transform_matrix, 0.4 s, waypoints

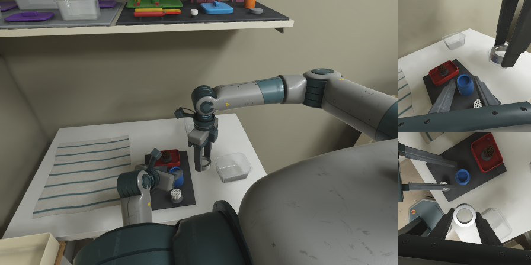R 555 47 163, 0 0 -100, 74 -67 0, 58. L 582 159 115, 64 -46 -62, -58 -81 0, 52. Camera 10 206 762, 75 -20 -63, -25 -97 1
right matrix: 0.672 0.741 -0.005 0.555 0.741 -0.672 -0.001 0.047 -0.004 -0.003 -1.000 0.163; gripper: 0.058
left matrix: 0.504 -0.583 0.637 0.582 -0.364 -0.812 -0.456 0.159 0.783 -0.002 -0.622 0.115; gripper: 0.052

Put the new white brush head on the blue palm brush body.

right matrix: 0.672 0.741 -0.004 0.555 0.741 -0.672 -0.002 0.047 -0.004 -0.002 -1.000 0.163; gripper: 0.048
left matrix: 0.504 -0.577 0.643 0.528 -0.357 -0.817 -0.453 0.156 0.787 -0.001 -0.618 0.085
